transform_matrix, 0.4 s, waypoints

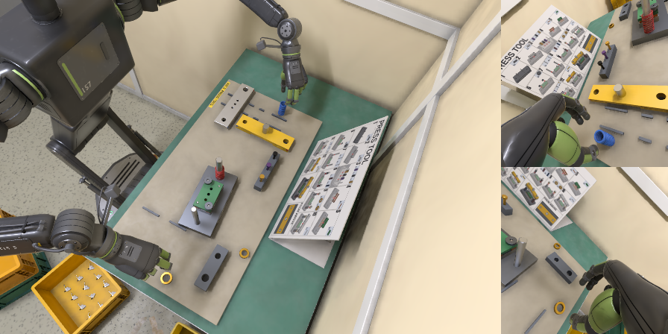R 479 -330 182, 0 0 -100, 98 20 0, 48, tips 15 15 124, 24 79 126, 6 79 125, -10 40 66, -21 39 59. L 545 370 114, 0 0 -100, -71 71 0, 42, tips 15 -18 125, 24 -75 125, 6 -75 125, -10 -40 66, -21 -39 60. Base. Camera 719 -380 972, -16 44 -88, 89 46 7
right matrix: -0.204 0.979 -0.004 0.479 0.979 0.204 0.001 -0.330 0.002 -0.004 -1.000 0.182; gripper: 0.048; thumb: 0.015 0.015 0.124; index: 0.024 0.079 0.126; middle: 0.006 0.079 0.125; ring: -0.010 0.040 0.066; little: -0.021 0.039 0.059
left matrix: -0.709 -0.705 -0.003 0.545 -0.705 0.709 0.001 0.370 0.001 0.003 -1.000 0.114; gripper: 0.042; thumb: 0.015 -0.018 0.125; index: 0.024 -0.075 0.125; middle: 0.006 -0.075 0.125; ring: -0.010 -0.040 0.066; little: -0.021 -0.039 0.060
base: 0.000 0.000 0.000

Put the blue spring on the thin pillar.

right matrix: -0.204 0.979 -0.005 0.479 0.979 0.204 0.002 -0.330 0.003 -0.004 -1.000 0.182
left matrix: -0.709 -0.705 -0.003 0.543 -0.705 0.709 0.002 0.370 0.000 0.004 -1.000 0.064; gripper: 0.043; thumb: 0.015 -0.017 0.125; index: 0.024 -0.076 0.125
